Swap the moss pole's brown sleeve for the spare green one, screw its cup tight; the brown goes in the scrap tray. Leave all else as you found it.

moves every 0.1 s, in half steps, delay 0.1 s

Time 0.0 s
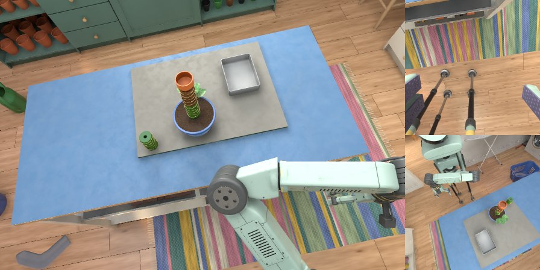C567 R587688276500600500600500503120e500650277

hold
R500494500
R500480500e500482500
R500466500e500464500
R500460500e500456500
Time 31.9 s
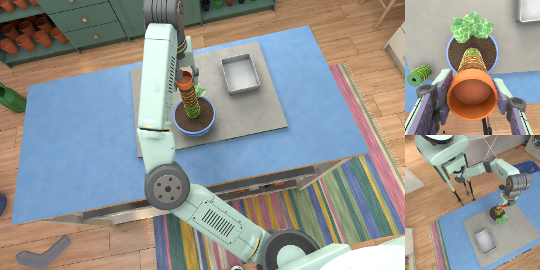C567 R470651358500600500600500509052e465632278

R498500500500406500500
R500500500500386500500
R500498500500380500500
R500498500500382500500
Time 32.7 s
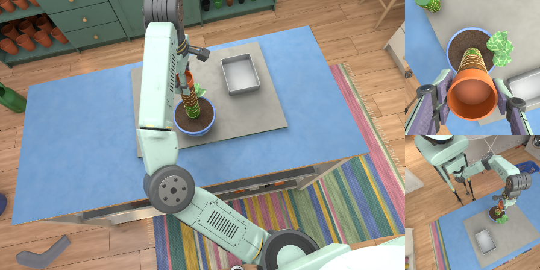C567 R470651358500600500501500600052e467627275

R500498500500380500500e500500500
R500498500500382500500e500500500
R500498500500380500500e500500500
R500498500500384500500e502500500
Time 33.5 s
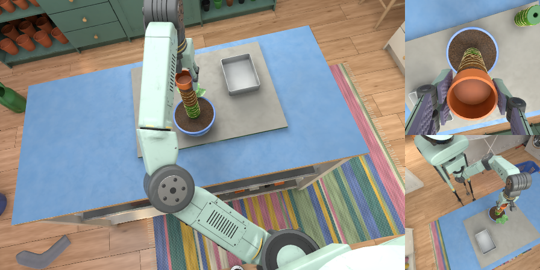C567 R470651358500600500400500500052e467627276

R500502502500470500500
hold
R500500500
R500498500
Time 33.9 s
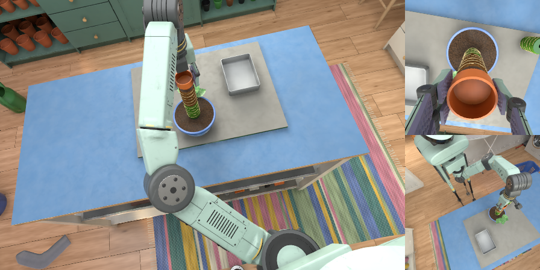C567 R470651358500600500405500467052e468627276

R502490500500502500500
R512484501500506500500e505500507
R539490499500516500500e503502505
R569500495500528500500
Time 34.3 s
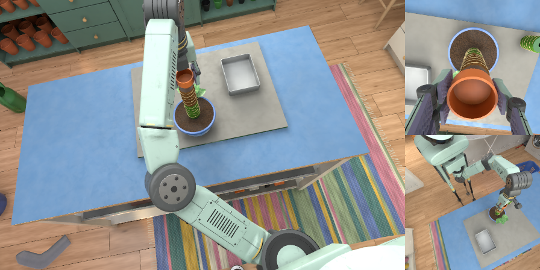C567 R473649358500600500404500472052e468626276

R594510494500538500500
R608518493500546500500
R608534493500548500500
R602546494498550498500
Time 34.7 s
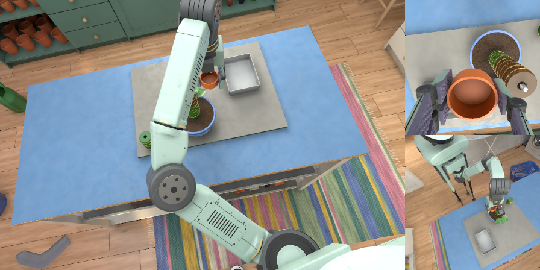C567 R494653357499600500400499503052e468627277

R594564494498556498500
R581580496498560498500
R564596496500564498500
R548602496500562498500
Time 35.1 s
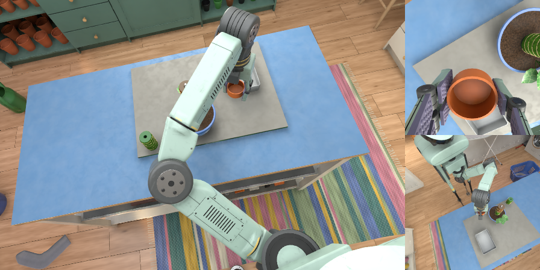C567 R511669356499600500410499544052e466635282

R533608497500556500500
R525614499498554500500
R516612502498550498500
R512608501500546498500
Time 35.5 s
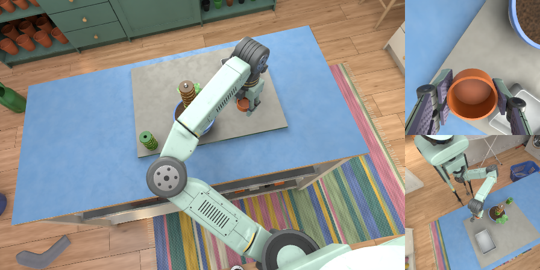C567 R517692355500600499434500575052e461648286

R509586498502536500500
R507564497500528500500
R502556498500520500500
R500560500500514500500
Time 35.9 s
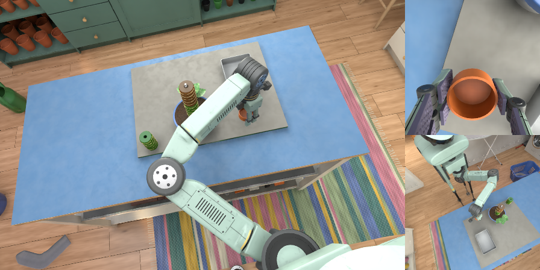C567 R518707355500600500452500587052e459657288

R500558500500510500500
R500548500500508500500
R500528500
R500510500
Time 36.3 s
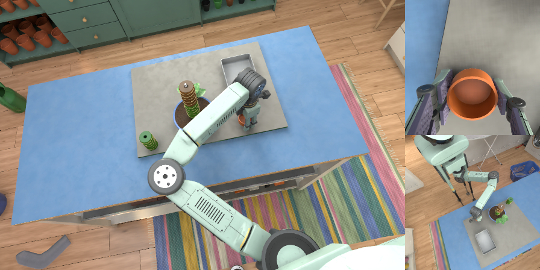C567 R518717355499600500457500590052e458661288

hold
hold
R500500500500500500510
hold
hold
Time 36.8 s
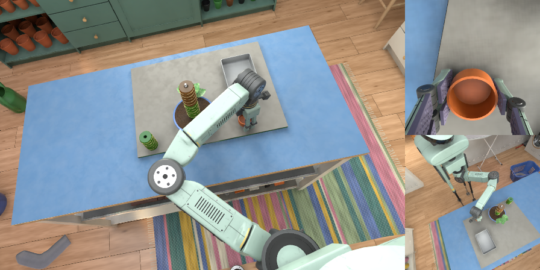C567 R518717355500600500457500590055e458662288

hold
R500488500500500500522
R500466500
R498446498
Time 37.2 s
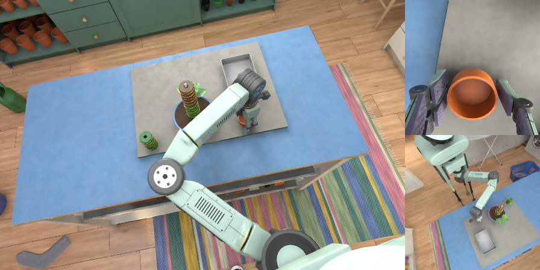C567 R518715355500600500457500590068e458660288

R499436496
R495440493500512500500
R494448490501528504500
R491448484501544506500
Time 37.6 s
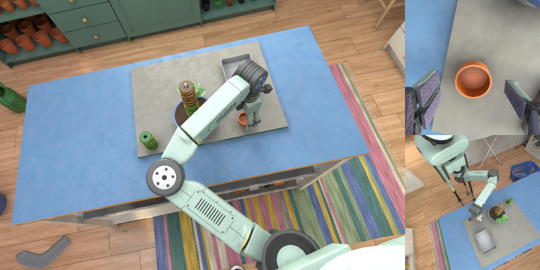C567 R517703354499600500462500592084e459655286

R489434477500558508500
R484424472500564508500
R482420471500566508500e500454471
R479426475500566510500e501450467
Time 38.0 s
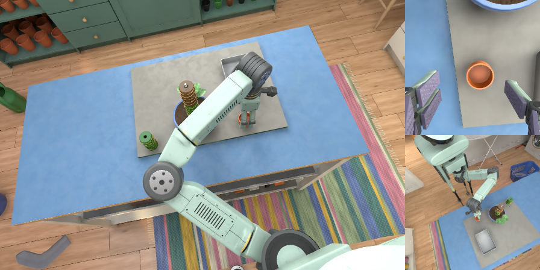C567 R515689349494600503502497600084e459648282

R475428476500570510500
R470436479500568510500
R465444484500566508500e491482467
R460450485502560509500e491474457
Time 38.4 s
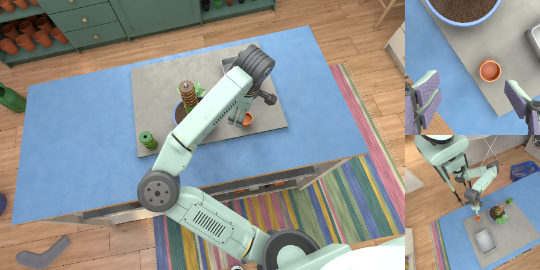C567 R509675344490599507549499587084e457643276

R454452486503552507500e487484456
R439452487505546505500e481500455
R420454490507548506500e479496438
R404458491507550506500e476502433
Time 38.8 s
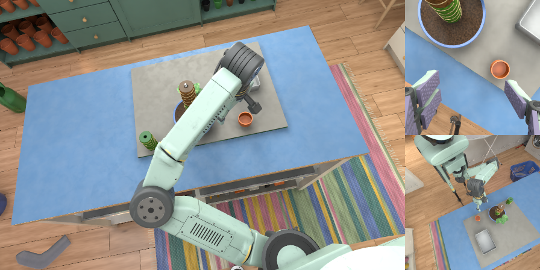C567 R498664342490598515578499563084e454641265

R397466493507550506500e479504436
R408480498505542505500e484504445
R428486500505532505500e490506463
R457492501503520503500e493508484
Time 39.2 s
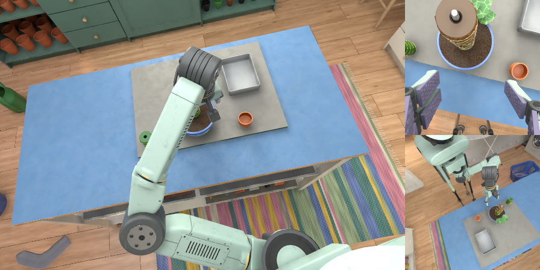C567 R478658340492597522594500534084e450642254

hold
R496500501
hold
hold
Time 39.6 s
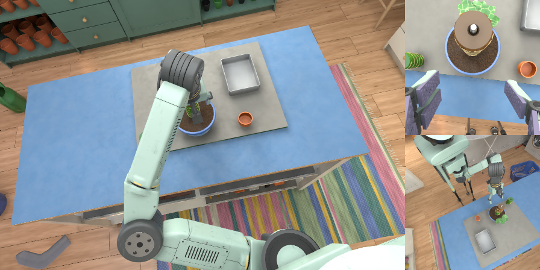C567 R475657341493597524596500529084e450643253

R497508514500500500482
R493516529
R488526544
R484528552
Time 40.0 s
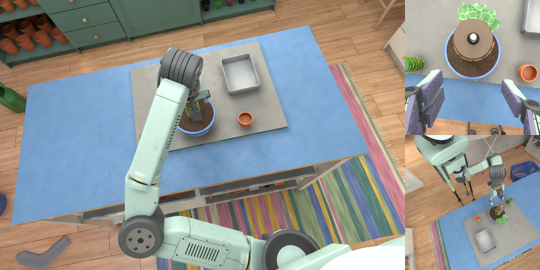C567 R473660346493597523596500528068e450644257

R484530554
R486530554
R488526544
R491518533502500502475
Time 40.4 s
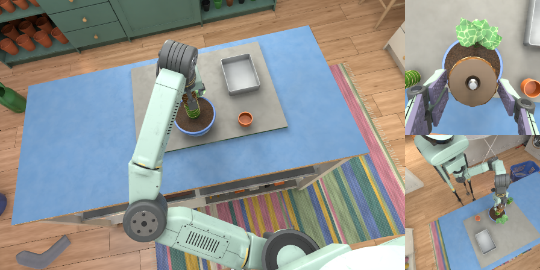C567 R470666355493597523596500529066e451646263

R495508515
hold
R500500500
hold
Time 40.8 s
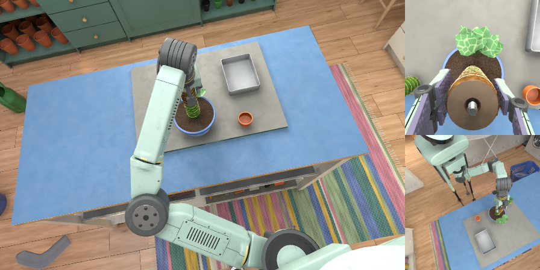C567 R470667358492597524596501528047e451647266

hold
hold
R500500500500500500494
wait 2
R500478500
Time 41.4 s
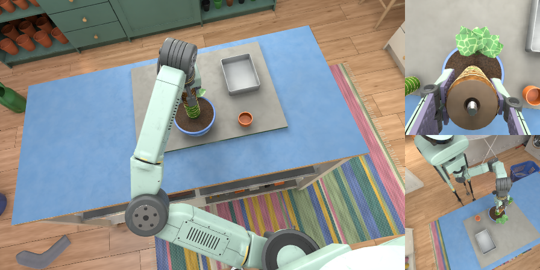C567 R470667358492597524596501528046e452647266

R500452500
R500422500
R500408500
R500402500
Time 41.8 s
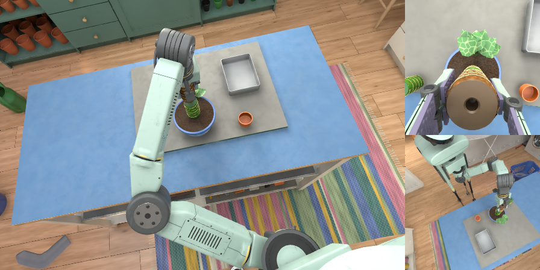C567 R469656358493597524596500528046e456639268

R503406503
R515430514500502500500
R528462531
R547488554500504500500
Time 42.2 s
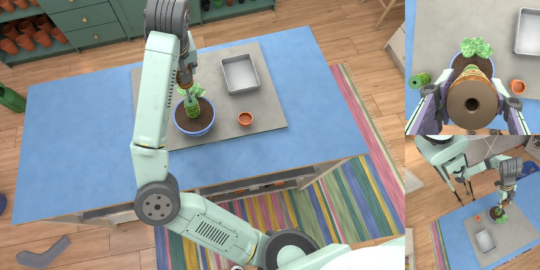C567 R471639360493597523596500528046e463631274

R564502572502508500500
R574516580502508500500
R575526578502508500500
R573538576502508500500
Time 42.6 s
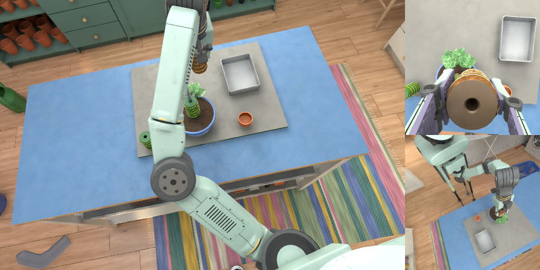C567 R485640375495597524597500523046e473631288

R568548571502508500500
R565562566502508500500
R562574563502508500500
R555584555500506500500
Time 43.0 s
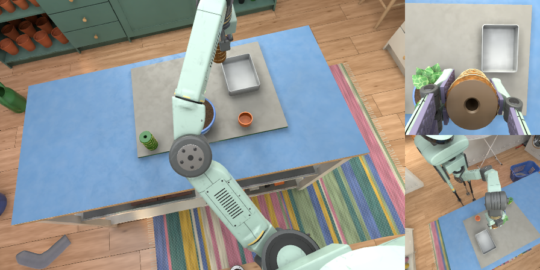C567 R499651389495597524598500517046e480636299

R551590548500506500500
R545594539502506498500
R541598536502506498500
R536600533500506500500
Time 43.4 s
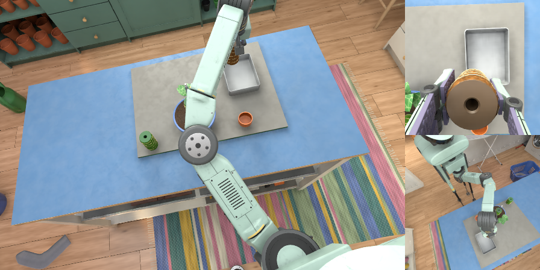C567 R508667398496597524599500514046e482642304

R534596530500506500500
R528574523
R519554517500504498500
R510524508
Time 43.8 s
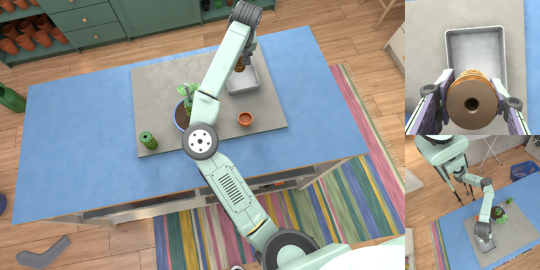C567 R515687404497597524599500510046e482652309

hold
hold
hold
hold
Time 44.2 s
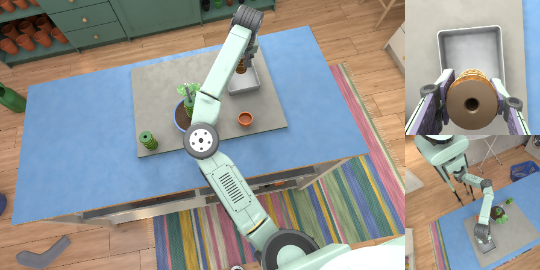C567 R516690405498597525600500509046e483653310

R499524506
R499548514
R498570520
R497572522
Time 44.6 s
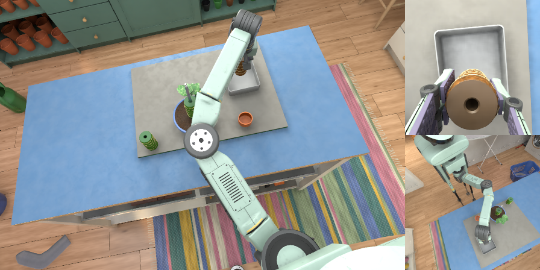C567 R516698407498597524600500509046e483657311

R499564514
R501548506
R500524502
hold
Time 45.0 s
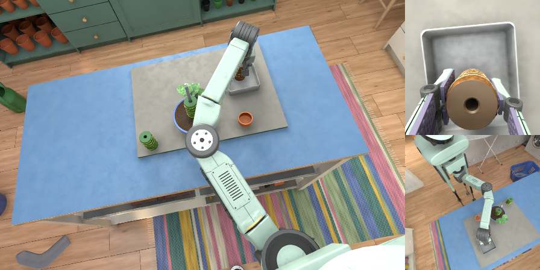C567 R516708409498597525600500509046e482663312

hold
hold
R500500500500500500510
hold
hold
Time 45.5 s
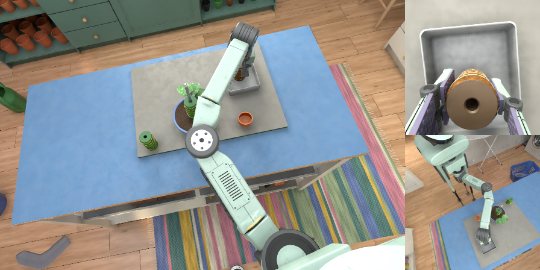C567 R516708409498597525600500509052e482663312

hold
hold
hold
R501488496500500500505
R502464492
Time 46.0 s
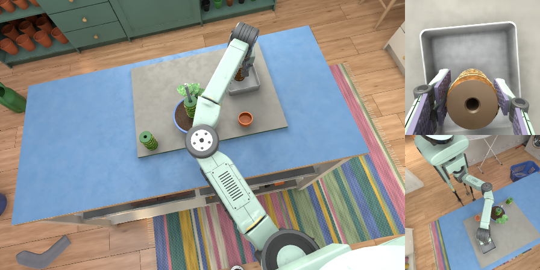C567 R516708409498597525600500509057e482662312

R501434488
R500406484
R500402465500498500522
R497418440500494500500
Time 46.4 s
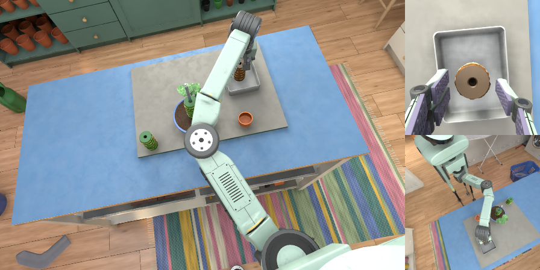C567 R516691405498597525600500509065e482654309

R492438418500490500500e453470453
R489452403500488500500
R487458395498488500500
R488458391498488500500
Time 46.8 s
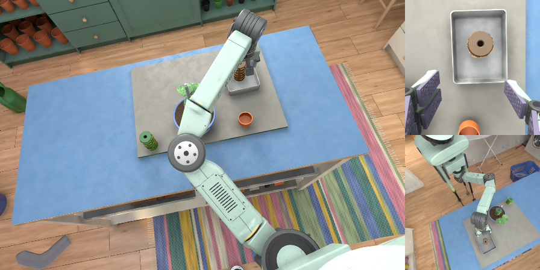C567 R514679386496597526599500517084e471647297

R484460390498488500500
R479462391498488500500
R469466393496488499500
R460470397496486499500
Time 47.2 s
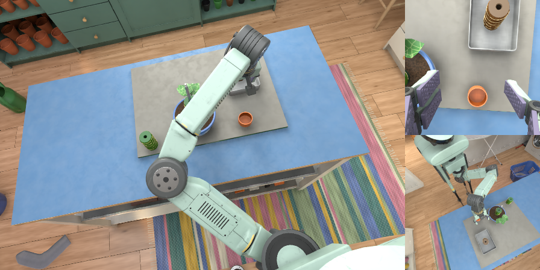C567 R511672366494596526597500524084e463644286

R449474398496484499500
R440480403498482500500
R432486409498480500500
R430492421498480500500
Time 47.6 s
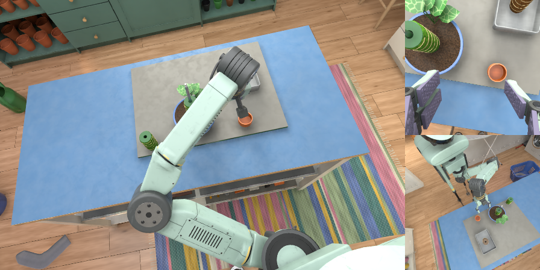C567 R498667344490597524593500537084e453642263

R431498433496482499500
R438500447498486500500
R435504453498486500500e489502430
R421508450498482500500e493494412
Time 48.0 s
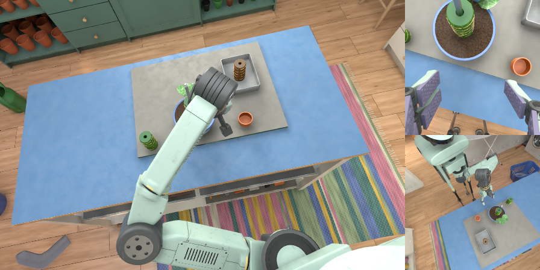C567 R484666332488597523588500547084e448644248

R406516452498480500500e492504414
R394524460500478500500
R393534476500480500500
R395540491500482502500e502506453
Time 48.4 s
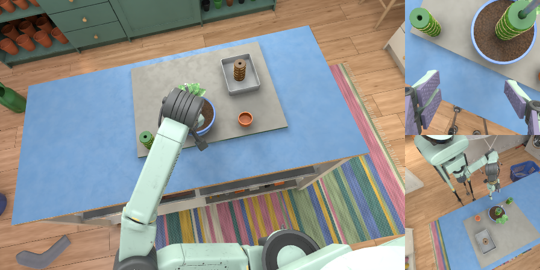C567 R466670324486597521581499558084e447646235

R396548506500482502500e505498470
R400552519500484502500e497510493
R403556530500486500500
R404560536500486502500
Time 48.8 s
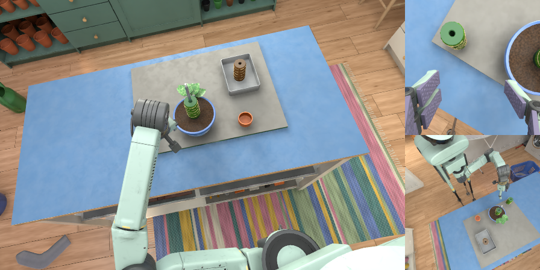C567 R443682327484597518573500568084e446650230

R419552533502486502500
R439538525502490502500
R464522516502494502500
R484510509
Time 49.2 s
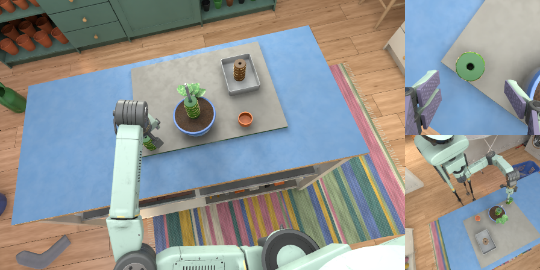C567 R429690332482597517568500573084e444655234

hold
hold
R500500500500500500500
R498512502500500500482
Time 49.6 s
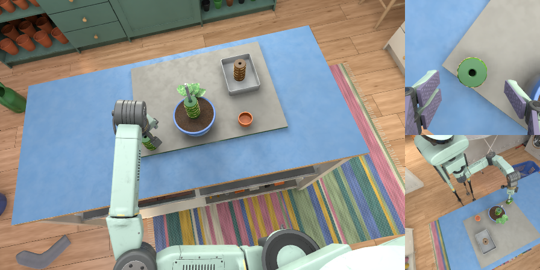C567 R429690332481597517568500574084e444655235

R494532507
R490556510
R487572513
R487572511
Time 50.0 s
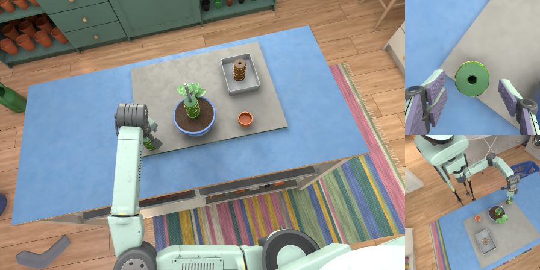C567 R427700334482597517568500574066e443659235

R488562510
R492540507500500500475
R497520503
hold
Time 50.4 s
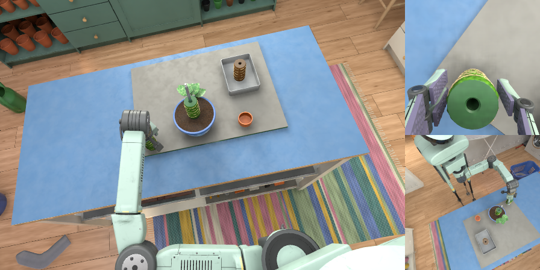C567 R425710335482597516568500574060e442664236

hold
hold
hold
hold
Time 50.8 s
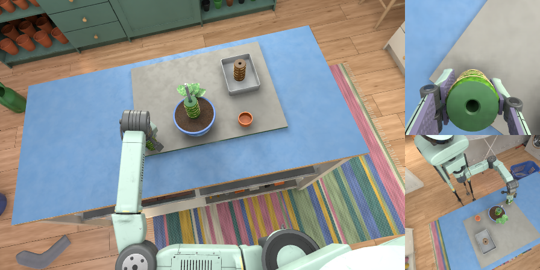C567 R425710335482597517568500574046e442664236

hold
R500476500
R500454500
R502444500500502500500
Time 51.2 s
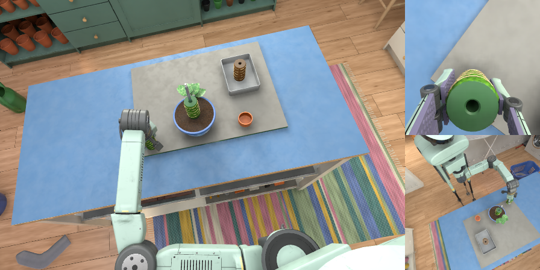C567 R425705335482597517568500574046e443662236

R506446501500506500500
R509432506500510500500
R515414507500514500500
R516398510500516500500
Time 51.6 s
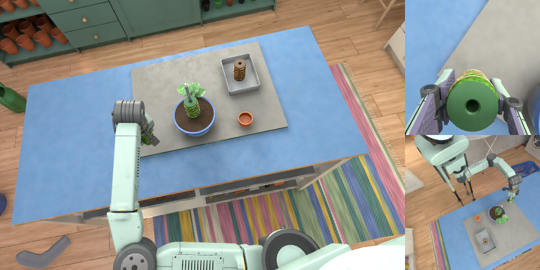C567 R427691336483597518572500569046e444655238

R519392508500518500500
R518390510500518500500
R518392510500518500500
R520392511500518500500
